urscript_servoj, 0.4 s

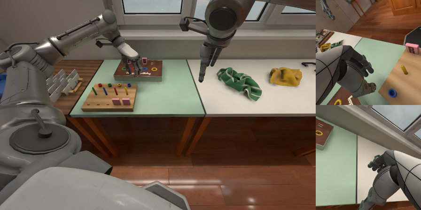R joints 106 37 -68 98 -105 93 -98, 559 54 247, 0 0 -100, 100 0 0, 104, tips 9 -10 133, 25 112 135, 7 113 135, -11 113 131. L joints 52 80 -36 94 124 -85 -62, 580 411 125, 1 -1 -100, -1 100 -1, 24, tips 15 -30 134, 26 -70 135, 7 -70 135, -11 -44 71. Torso joints 568. Base. Camera 126 37 485, 60 29 -74, 43 -90 0
servoj([1.8518, 0.6493, -1.1899, 1.7055, -1.8358, 1.6181, -1.7065]) # right
rq_move(0) # right
set_thumb([0.009, -0.010, 0.133]) # right
set_index([0.025, 0.112, 0.135]) # right
set_middle([0.007, 0.113, 0.135]) # right
set_ring([-0.011, 0.113, 0.131]) # right
servoj([0.9121, 1.3950, -0.6218, 1.6464, 2.1558, -1.4879, -1.0783]) # left
rq_move(196) # left
set_thumb([0.015, -0.030, 0.134]) # left
set_index([0.026, -0.070, 0.135]) # left
set_middle([0.007, -0.070, 0.135]) # left
set_ring([-0.011, -0.044, 0.071]) # left
set_torso([0.568])
set_base([0.000, 0.000, 0.0000])

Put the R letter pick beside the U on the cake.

servoj([0.8925, 1.3947, -0.5969, 1.7145, 2.2279, -1.6313, -1.2524]) # left
set_middle([0.007, -0.071, 0.135]) # left
set_base([0.000, 0.000, -0.0003])
